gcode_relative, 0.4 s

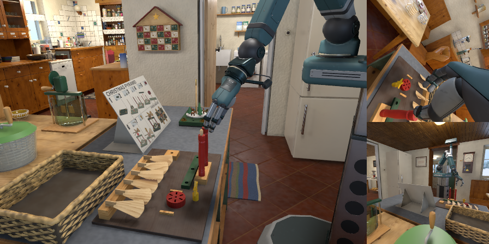R 303 547 226, 36 3 -93, -3 100 2, 42, tips 15 18 124, 24 75 125, 7 75 125. Base. Camera -15 1165 479, 54 -77 -34, -83 -56 -3

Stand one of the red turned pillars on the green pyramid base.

G91 G1 X26.2 Y-10.6 Z-43.1 A-0.6 B-1.8 C-0.5 S42.0
